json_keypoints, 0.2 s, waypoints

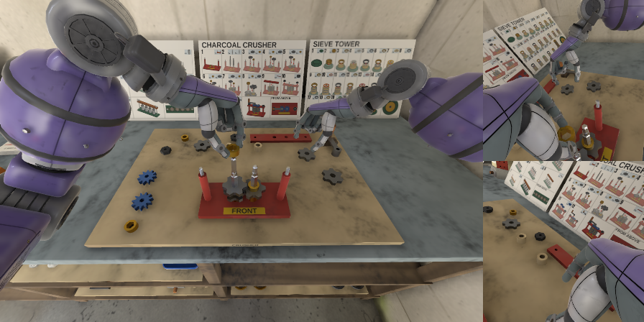R 567 -180 107, -18 30 -94, 88 48 -1, 34, tips 15 13 124, 15 80 126, 7 44 74, -10 41 66. L 435 18 196, -23 -26 -94, -74 68 -1, 11, tips 15 -29 124, 15 -65 125, 7 -45 63, -10 -43 56. Base. Head 0 45. Camera 186 0 406, 71 0 -71, 0 -100 0
{"right": {"points": [587.7, -216.0, 219.2, 542.9, -192.6, 107.1, 590.1, -166.6, 106.6], "thumb": [15.1, 13.1, 124.2], "index": [15.3, 80.1, 125.5], "middle": [6.6, 44.0, 73.6], "ring": [-10.0, 40.5, 65.9]}, "left": {"points": [462.5, 48.6, 308.3, 423.8, 28.1, 195.5, 446.4, 7.3, 195.7], "thumb": [15.0, -29.4, 123.9], "index": [15.2, -65.2, 124.9], "middle": [6.8, -45.0, 62.7], "ring": [-9.8, -42.8, 55.8]}, "base": [0.0, 0.0, 0.000], "head": [-0.001, 0.786]}

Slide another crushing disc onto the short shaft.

{"right": {"points": [620.0, -256.2, 177.8, 577.8, -230.6, 65.1, 627.2, -208.7, 64.5], "thumb": [15.2, 12.7, 124.2], "index": [15.3, 80.2, 125.5], "middle": [6.6, 44.0, 73.7], "ring": [-10.0, 40.7, 65.5]}, "left": {"points": [459.9, 46.3, 308.9, 424.3, 22.1, 196.5, 438.9, 8.4, 196.6], "thumb": [15.4, -40.0, 121.7], "index": [16.5, -55.4, 122.8], "middle": [6.8, -45.0, 62.6]}, "base": [-0.3, -0.1, 0.000], "head": [-0.005, 0.786]}
